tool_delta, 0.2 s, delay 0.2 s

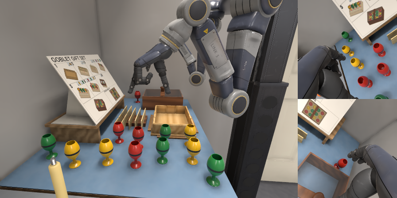R 50 111 995, 0 100 0, -100 0 9, 96, tips 15 -12 123, 21 106 124, 4 106 125, -13 107 122, -28 104 102. L -2 111 438, 0 100 0, 100 0 -9, 71, tips 15 12 123, 15 -104 124, 6 -44 76, -10 -40 70, -22 -38 66. Base. Camera 364, 0 30 95, 100 1 0

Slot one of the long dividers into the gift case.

L519490507500500500484t500489501i500512501m500500499r500500497l500500494 B500500500
